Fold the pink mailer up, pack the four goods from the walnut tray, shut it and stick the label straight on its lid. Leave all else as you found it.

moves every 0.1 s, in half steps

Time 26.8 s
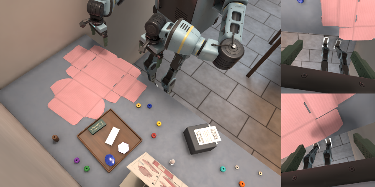C559 R456726471500600501434499575110e481696539 L527697411501600500434501575110e597645379

hold
hold
L502500502502498500500
L505502507506496497500
L510504510508496497500
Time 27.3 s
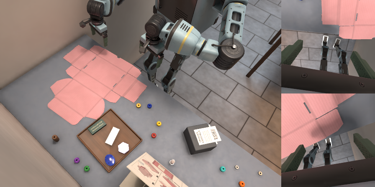C559 R456726471500600501434499575110e481696539 L528697412502600503432499573110e597645379

L515504514511494496500
L518504519515492493500
L520504523517490491500
L525504526521488490500
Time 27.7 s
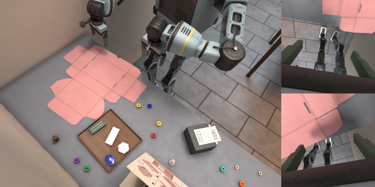C559 R456726471500600501434499575110e481696539 L532698416507599514427495568110e599647379

L528502530522486488500
L530500533526484485500
L533496537530482485500e521526502
L534492541531480482500
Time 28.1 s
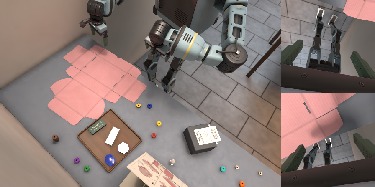C559 R456726471500600501434499575110e481696539 L539697424514592536418490557110e603651379

L534488545533480482500
L529482548535478482500
L523474549539474479500
L514464554543472478500
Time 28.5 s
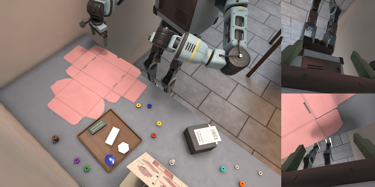C559 R456726471500600501434499575110e481696539 L544692435517576562408490538110e608655379

L500456557547468477500
L482446560551462477500
L462434560556456474500
L443422555560450469500
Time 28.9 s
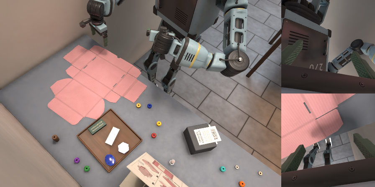C559 R456726471500600501434499575110e481696539 L540682446508548587401497510110e611661381

L426414543563448465500
L417412525566448460500
L412414506569450455500e498528513
L408418484574452448500e498526513
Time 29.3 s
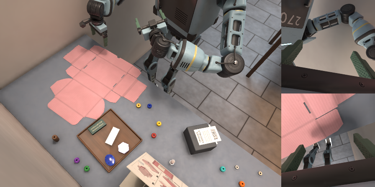C559 R456726471500600501434499575110e481696539 L520660452474498597410537477110e610667384

L404428464577454444500
L403444444579458439500
L404462428584462434500
L406484419587466432500
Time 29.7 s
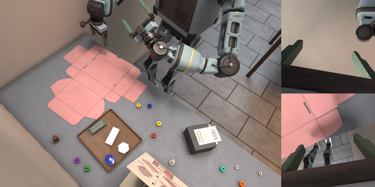C559 R456726471500600501434499575110e481696539 L499650438438467571446584493110e609674387

L410510414587472432500
L417532423587478430500
L422552441587482428500
L428570462585486428500
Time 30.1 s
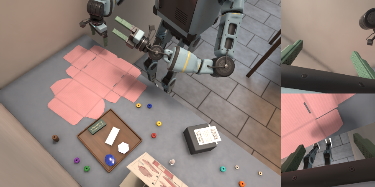C559 R456726471500600501434499575110e481696539 L484656424414469541487590541110e607678391

L434580483581490431500
L444586504577492431500
L454588516573492432500e461498507
L464590525570490435500e461494507
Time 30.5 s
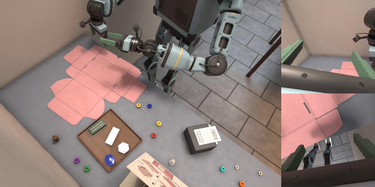C559 R456726471500600501434499575110e481696539 L471674424403499524520548585110e599679393

L475590529564486436500e461494507
L488590533560482437500e463492507
L500592535556480435500e465492508
L510584535550476438500e465490508
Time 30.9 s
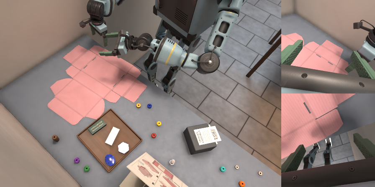C559 R456726471500600501434499575110e481696539 L468694430408535520519494598110e591678395

L519582537546474439500e465490508
L529580536540472440500e465490508
L535570535535470443500e467488508
L540562531529470446500e469488508
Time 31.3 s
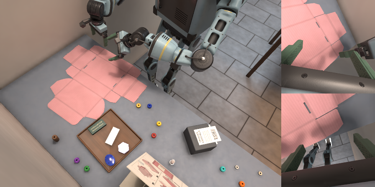C559 R456726471500600501434499575110e481696539 L474711438427566518487461591110e584676397

L546558528523470447500e471490509
L549550524518468450500e471490509
L550542520512468453500e473488509
L552536517509470458500e475490508
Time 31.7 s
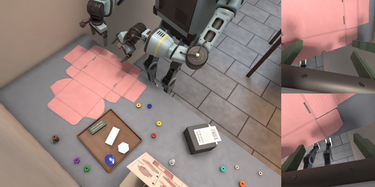C559 R456726471500600501434499575110e481696539 L484722444452587514452460578110e578674398

L549528514505472460500e479490508
L549524514504474463500e479490510
L546518510500476467500e481490507
L544514506497478470500e483492507
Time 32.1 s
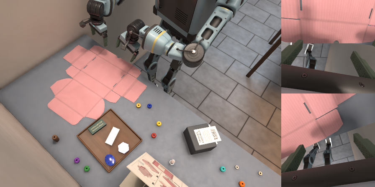C559 R456726471500600501434499575110e481695539 L495727447475596509428475565110e574672400

L540512505495480472500e483494507
L533506502496482478500e485492507
L531504501495484481500e489494506
L526502499495486483500e491494506
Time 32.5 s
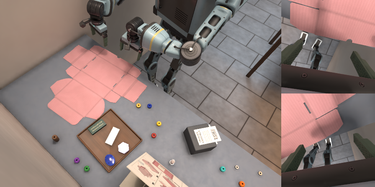C559 R456726471500600501434499575110e481695539 L504729447493600503416493553110e571671401

L520502500496490487500e492496503
L514502500496492491500e494498501
L512502500497494494500e496500501
L506500501499498496500
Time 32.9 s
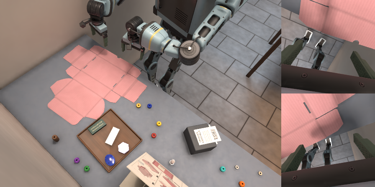C559 R456726471500600501434499575110e481696539 L507730447500600500412500548110e569670402

L502498500500500498500
hold
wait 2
B503504499
B509510496
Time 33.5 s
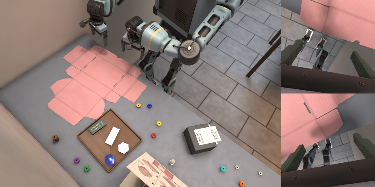C559 R456726471500600500434500575110e481696539 L507729447500600500412500548110e569670401

B515516493
B521522491
B526528490
B529531488
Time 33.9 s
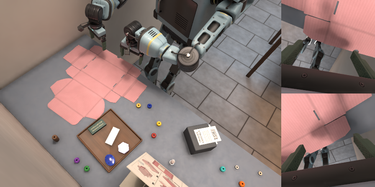C559 R455726461500600500436500577110e481696529 L505729436500600500414500551110e566670389

B530533487
B530533487
B530532488
B528530488
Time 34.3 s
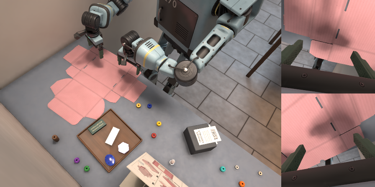C559 R453726446500600501439499579110e482696513 L502729419500600500416500554110e561670370

B524526490
B519520492
B513515494
B507508496
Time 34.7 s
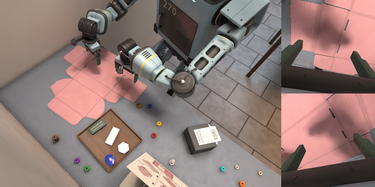C559 R451726437500600501441499581110e482696502 L499730408500600500417500556110e557670357

hold
hold
hold
hold
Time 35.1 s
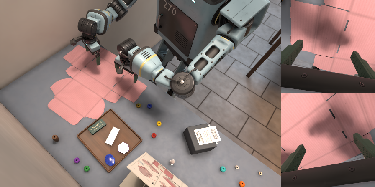C559 R451726436500600501442499581110e482696502 L499729408500600500417500556110e557670357

hold
hold
hold
R488504512500494500460e487490517 L500508500500500500460
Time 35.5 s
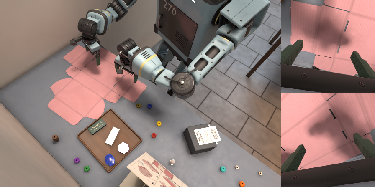C559 R451726436500600501442499581110e482696502 L499729408500600500417500556110e557670357

R476508525500488500460e472480535 L500518500500500500460
R462516539500482500460e463470553 L498530502500500500460
R453526547500476500460e469472554 L498536502500500500460
R453538547498474500460e484482546 L498538502500500500464
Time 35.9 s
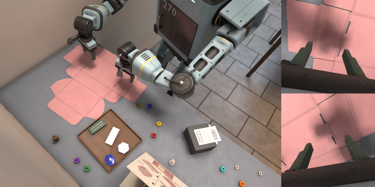C559 R443730444499600501431499573066e475690511 L499735408500600500417500556061e557672358

R462550539498474498500 L498538500
R472552527500478500500 L500534500
R484548515500482500500 L500528500
R493538507500486500500 L498520500
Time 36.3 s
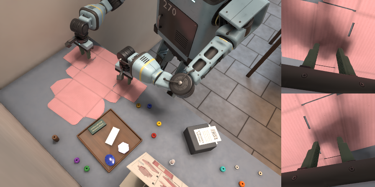C559 R437741450500600500420500560040e475690516 L498743408500600500417500556040e558675360

R496530503500490500500 L498516500
R498522500 L500514500
R500518500 L500514500
R502514500 L500514500
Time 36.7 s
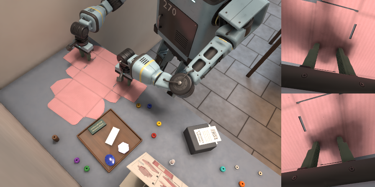C559 R436746450500600500417500556040e476690516 L498746408500600500417500556040e558677361

R502514500 L500512500
L500512500
hold
hold
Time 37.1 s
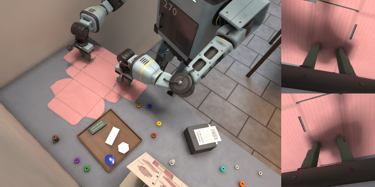C559 R436746450500600500417499556040e476690516 L498746408500600500417500556040e558677362

R500510502500502498500 L495508497500502500500
R501508504500506498500 L491506494500506500500
R501508508500512500500 L481506483500512500500
R502508512500516500500 L473506474498514500500
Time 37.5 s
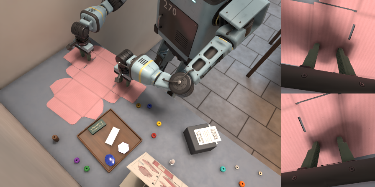C559 R436746451499600500420499561040e476691516 L496746406501600500421500561039e557677362

R503508516500518498500 L470506471498516500500
R503508516500518498500 L470506471500516500500
R504508513502518498500 L468506471498516500500
R504508513502518498500 L469506475498516500500
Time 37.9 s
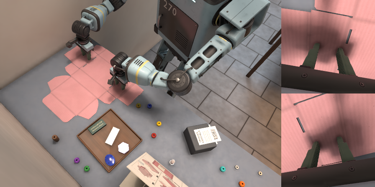C559 R437746453499600500429499570040e477692519 L490746402500600500429500570039e555674363

R504508509500514498500 L474506478500514500500
R503508508500510498500 L483506483500510500500
R503508506 L490506490
R503508504502504498500
